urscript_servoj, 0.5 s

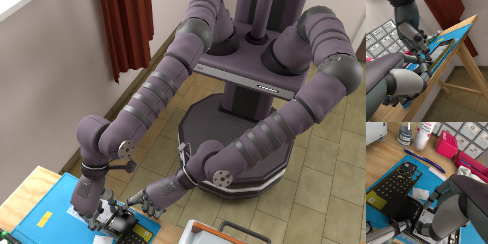R joints -26 81 -65 43 59 45 -10, 821 -149 27, -7 15 -99, 99 -6 -8, 14, tips 15 22 140, 14 66 142, 6 35 80, -9 32 70, -22 32 63. L joints 11 67 31 73 89 -2 -146, 749 -69 -9, 30 -25 -92, -72 57 -39, 0, tips 34 -89 105, 29 -118 140, 5 -32 67, -8 -29 61, -21 -30 56. Torso joints 425. Camera 1050 174 839, -58 -26 -77, -42 91 0
servoj([-0.4453, 1.4107, -1.1415, 0.7546, 1.0330, 0.7901, -0.1745]) # right
rq_move(223) # right
set_thumb([0.015, 0.022, 0.140]) # right
set_index([0.014, 0.066, 0.142]) # right
set_middle([0.006, 0.035, 0.080]) # right
set_ring([-0.009, 0.032, 0.070]) # right
set_little([-0.022, 0.032, 0.063]) # right
servoj([0.1859, 1.1632, 0.5345, 1.2760, 1.5611, -0.0355, -2.5422]) # left
rq_move(255) # left
set_thumb([0.034, -0.089, 0.105]) # left
set_index([0.029, -0.118, 0.140]) # left
set_middle([0.005, -0.032, 0.067]) # left
set_ring([-0.008, -0.029, 0.061]) # left
set_little([-0.021, -0.030, 0.056]) # left
set_torso([0.425])

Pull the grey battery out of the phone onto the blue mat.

servoj([-0.4613, 1.4005, -1.1381, 0.7880, 1.0360, 0.7864, -0.1880]) # right
rq_move(255) # right
set_index([0.015, 0.058, 0.140]) # right
servoj([0.1922, 1.1788, 0.5403, 1.2777, 1.6122, -0.0867, -2.6139]) # left
set_index([0.026, -0.088, 0.146]) # left
set_little([-0.022, -0.030, 0.056]) # left
